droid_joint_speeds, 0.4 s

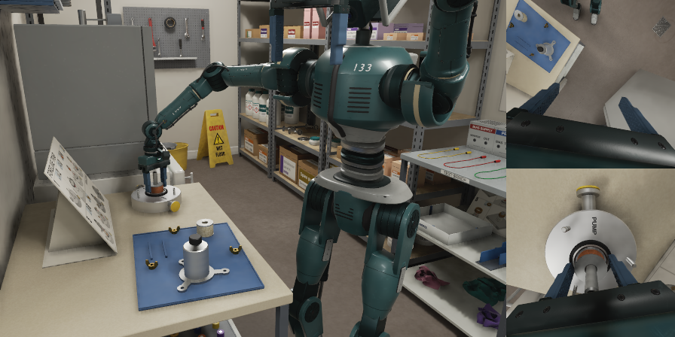R joints 82 85 -122 70 -74 53 -121, 318 -631 69, 1 2 -100, 98 19 1, 64. L joints 139 18 -128 55 -43 103 -153, 520 190 564, 0 0 -100, 0 100 0, 110. Torso joints 495. Base. Camera 1070 621 594, -67 -67 -31, -71 71 0

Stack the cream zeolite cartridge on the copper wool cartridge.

[0.02, 0.02, 0.01, 0.02, -0.04, 0.02, 0.02, 0.40, 0.00, 0.00, 0.00, 0.00, 0.00, 0.00, 0.00, 0.00, 0.000, 0.000, 0.000, 0.000]
